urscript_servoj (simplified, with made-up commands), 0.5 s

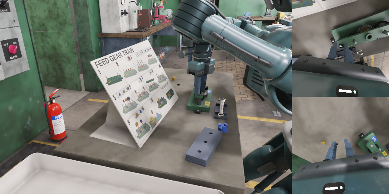R joints 120 75 -105 114 -77 100 -18, 380 -349 987, 1 0 -100, -84 54 0, 26. L joints 119 6 -103 109 -65 73 64, 315 -49 945, 0 0 -100, -53 -85 0, 22. Torso joints 316. Base. Camera 260 812 1274, 29 -88 -39, -95 -30 -2
right: servoj([2.1002, 1.3012, -1.8240, 1.9909, -1.3405, 1.7450, -0.3089])
right: rq_move(194)
left: servoj([2.0686, 0.1014, -1.8029, 1.8958, -1.1380, 1.2656, 1.1110])
left: rq_move(205)
set_torso([0.316])
set_base([0.000, 0.000, 0.0000])

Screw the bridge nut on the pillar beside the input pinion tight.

right: servoj([2.0976, 1.3022, -1.8256, 1.9930, -1.3432, 1.7415, -0.3087])
left: servoj([2.1815, 0.0673, -1.9050, 1.8975, -1.0340, 1.1539, 1.8668])
set_torso([0.317])
set_base([0.000, 0.000, -0.0001])
